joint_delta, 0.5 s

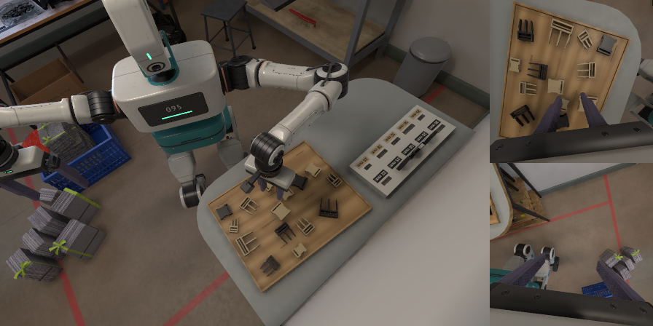R joints 154 66 -116 106 -56 115 -138, 330 -350 232, 0 0 -100, 0 -100 0, 128. L joints 110 49 -95 104 -75 98 10, 436 233 82, -2 3 -100, -71 -70 -1, 47. Torso joints 175. Base. Camera 746 157 833, -50 2 -87, 23 97 -11

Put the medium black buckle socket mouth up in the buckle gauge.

R500501500500500500500500 L519225420345564537431500 B500500500
